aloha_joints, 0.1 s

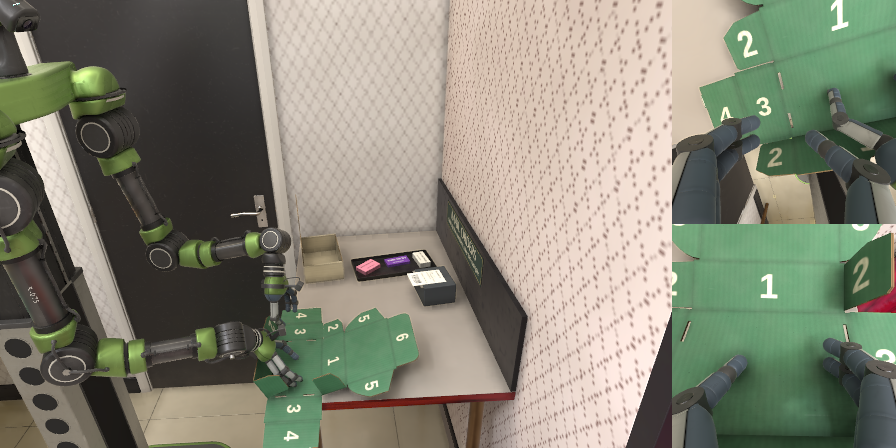R joints -21 -6 88 40 -44 69, 531 -32 882, 65 0 -76, 9 -99 7, 83, tips 0 -50 146, 12 50 147, -12 50 147. L joints -9 7 96 35 -101 85, 507 99 962, 15 6 -99, -33 -94 -11, 49, tips 0 32 145, 12 -34 146, -12 -34 146. Torso joints 776. Base. Camera 693 -974 1797, -2 89 -45, 100 -1 -6
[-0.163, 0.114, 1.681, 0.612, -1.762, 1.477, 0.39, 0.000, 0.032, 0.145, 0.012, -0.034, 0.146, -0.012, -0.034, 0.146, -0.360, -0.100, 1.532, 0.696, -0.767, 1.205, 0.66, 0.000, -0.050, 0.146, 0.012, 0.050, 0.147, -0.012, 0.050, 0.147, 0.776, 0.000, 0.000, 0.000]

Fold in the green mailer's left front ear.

[-0.164, -0.106, 1.956, 0.535, -1.837, 1.235, 0.39, 0.000, 0.034, 0.145, 0.012, -0.033, 0.146, -0.012, -0.033, 0.146, -0.377, -0.088, 1.501, 0.645, -0.755, 1.240, 0.71, 0.000, -0.056, 0.146, 0.012, 0.051, 0.147, -0.012, 0.051, 0.146, 0.776, 0.000, 0.000, 0.000]
